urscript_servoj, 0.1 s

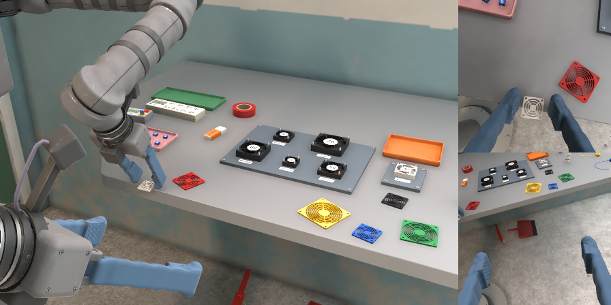R joints 37 65 -27 104 -92 79 -68, 546 -272 192, 31 75 -58, 93 -37 1, 124. L joints 90 19 -112 121 -145 127 139, 369 146 24, 9 49 -86, 98 -18 0, 39. Camera 747 -659 537, -22 86 -47, 97 24 -1
servoj([0.6505, 1.1270, -0.4626, 1.8065, -1.6063, 1.3733, -1.1923]) # right
rq_move(0) # right
servoj([1.5653, 0.3328, -1.9576, 2.1194, -2.5306, 2.2097, 2.4281]) # left
rq_move(174) # left

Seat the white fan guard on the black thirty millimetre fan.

servoj([1.5551, 0.3058, -1.9676, 2.1123, -2.5441, 2.1987, 2.4234]) # left
